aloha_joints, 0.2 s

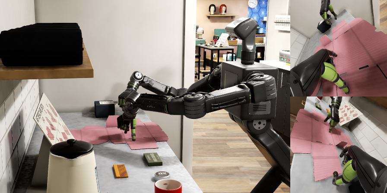R joints 41 42 -5 75 79 -89 -54, 544 -360 47, 11 14 -98, 56 81 18, 36, tips 15 12 112, 15 81 113, 6 44 74, -10 40 66, -22 39 60. L joints 79 10 -83 56 103 -57 -42, 575 -52 10, 1 -2 -100, -18 98 -2, 79, tips 14 19 119, 15 -107 123, 6 -43 74, -10 -40 66, -21 -39 60. Torso joints 394. Base. Camera 815 1769 576, -17 -97 -20, -99 17 0
[1.382, 0.173, -1.446, 0.975, 1.790, -1.001, -0.725, 0.82, 0.014, 0.019, 0.119, 0.015, -0.107, 0.123, 0.006, -0.043, 0.074, -0.010, -0.040, 0.066, -0.021, -0.039, 0.060, 0.714, 0.735, -0.085, 1.301, 1.379, -1.556, -0.937, 0.37, 0.015, 0.012, 0.112, 0.015, 0.081, 0.113, 0.006, 0.044, 0.074, -0.010, 0.040, 0.066, -0.022, 0.039, 0.060, 0.394, 0.000, 0.000, 0.000]

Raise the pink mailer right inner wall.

[1.361, 0.168, -1.457, 0.955, 1.784, -1.001, -0.743, 0.66, 0.013, 0.016, 0.121, 0.017, -0.097, 0.126, 0.006, -0.043, 0.074, -0.010, -0.040, 0.066, -0.021, -0.039, 0.060, 0.654, 0.746, -0.063, 1.273, 1.393, -1.532, -1.005, 0.38, 0.015, 0.011, 0.112, 0.015, 0.081, 0.113, 0.006, 0.044, 0.075, -0.010, 0.040, 0.066, -0.021, 0.039, 0.060, 0.394, 0.000, 0.000, 0.000]
